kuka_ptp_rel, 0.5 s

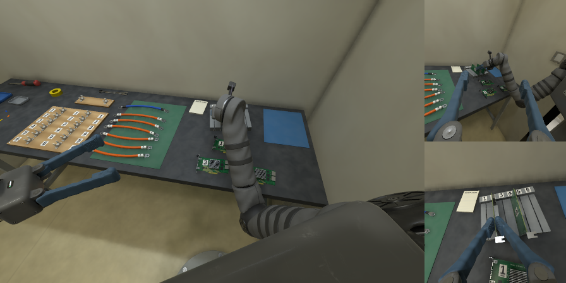R joints 19 -6 -2 117 127 110 -22, 615 -252 77, 70 -20 -69, -32 -95 -5, 0. L joints -3 34 14 142 -98 74 -45, 371 129 268, 33 -94 -7, -93 -33 17, 124. Camera 93 -25 572, 61 -21 -77, -33 -94 0

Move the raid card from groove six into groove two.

R: PTP_REL {A1 -0.10, A2 -0.02, A3 -0.01, A4 0.03, A5 0.13, A6 -0.35, A7 0.20}
R: GRIP(23.0)
